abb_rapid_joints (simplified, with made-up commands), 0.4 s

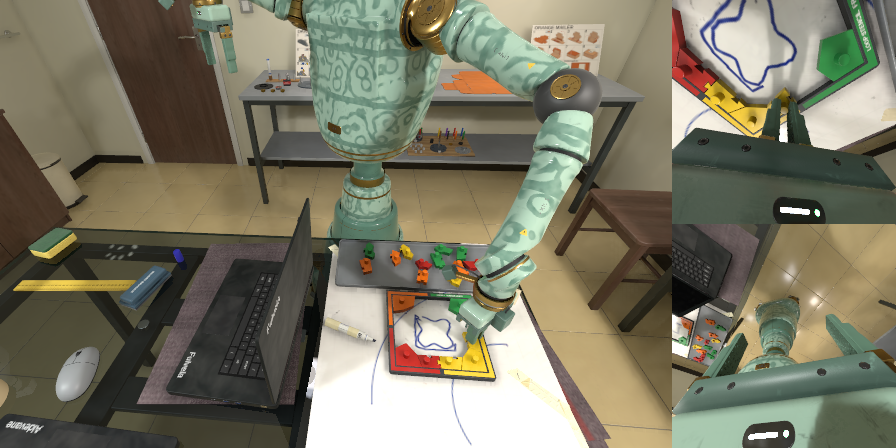R joints 121 39 -98 114 -103 110 -141, 386 -144 1207, 0 0 -100, 0 -100 0, 110. L joints 35 77 -82 72 106 -45 -93, 276 597 777, 0 0 -100, -99 11 0, 11. Torso joints 409. Base. Camera 734 708 1390, -49 -60 -63, -76 65 -3
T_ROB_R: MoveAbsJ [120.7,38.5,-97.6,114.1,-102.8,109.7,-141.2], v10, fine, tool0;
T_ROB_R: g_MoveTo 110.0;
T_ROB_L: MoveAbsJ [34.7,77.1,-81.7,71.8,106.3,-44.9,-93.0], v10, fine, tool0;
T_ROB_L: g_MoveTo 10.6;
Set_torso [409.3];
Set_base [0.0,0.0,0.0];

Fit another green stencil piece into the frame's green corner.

T_ROB_L: MoveAbsJ [34.7,77.1,-81.7,71.7,106.4,-44.9,-93.1], v10, fine, tool0;
T_ROB_L: g_MoveTo 25.6;
Set_base [0.1,0.0,0.0];
